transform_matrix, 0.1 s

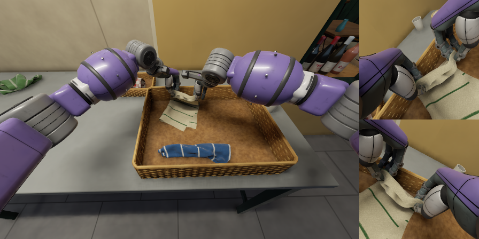R 626 -70 92, 1 12 -99, 100 -8 0, 0, tips 15 43 122, 21 58 125, 4 59 125, -12 53 122. L 659 26 93, -6 -10 -99, -85 53 0, 1, tips 16 -40 123, 21 -56 124, 4 -56 125, -12 -53 122. Base. Head 0 49. Camera 178 0 463, 66 0 -75, 0 -100 0
right matrix: 0.082 0.997 0.010 0.626 0.989 -0.082 0.120 -0.070 0.120 0.000 -0.993 0.092; gripper: 0.000; thumb: 0.015 0.043 0.122; index: 0.021 0.058 0.125; middle: 0.004 0.059 0.125; ring: -0.012 0.053 0.122
left matrix: -0.529 -0.847 -0.062 0.659 -0.841 0.532 -0.100 0.026 0.118 -0.001 -0.993 0.093; gripper: 0.001; thumb: 0.016 -0.040 0.123; index: 0.021 -0.056 0.124; middle: 0.004 -0.056 0.125; ring: -0.012 -0.053 0.122
base: 0.000 0.000 0.000
head: 0.001 0.850

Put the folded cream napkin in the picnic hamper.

right matrix: 0.090 0.996 0.011 0.617 0.989 -0.091 0.119 -0.067 0.120 0.000 -0.993 0.083; thumb: 0.017 0.053 0.119; index: 0.020 0.049 0.122; middle: 0.004 0.055 0.123
left matrix: -0.536 -0.842 -0.068 0.651 -0.835 0.540 -0.103 0.029 0.123 0.002 -0.992 0.084; gripper: 0.000; thumb: 0.016 -0.042 0.122; index: 0.021 -0.054 0.124; middle: 0.004 -0.055 0.125; ring: -0.012 -0.052 0.122
